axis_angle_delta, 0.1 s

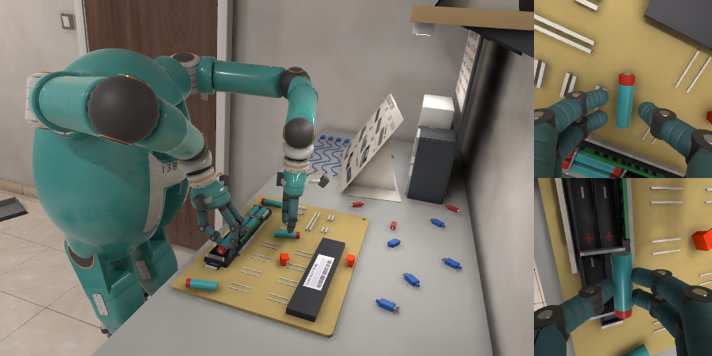R 330 -104 52, 34 9 -94, 94 -3 34, 13, tips 0 -16 145, 12 15 146, -12 14 147. L 437 42 53, -2 4 -100, 36 -93 -4, 28, tips 0 23 145, 12 -22 146, -12 -22 146. Base. Camera 680 -846 550, -31 87 -38, 93 35 6

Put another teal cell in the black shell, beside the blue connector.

right position: 0.0 0.0 0.0; rotation: -0.19 0.97 0.15 0.1; gripper: 0.0; thumb: 0.0 1.5 -0.7; index: 0.0 -1.1 -0.4; middle: 0.0 -1.3 -0.5
left position: 0.2 0.0 -0.2; rotation: 0.00 -0.16 -0.99 1.7; gripper: 2.7; thumb: 0.0 0.0 0.0; index: 0.0 0.0 0.0; middle: 0.0 0.0 0.0
base: 0.0 0.0 0.0
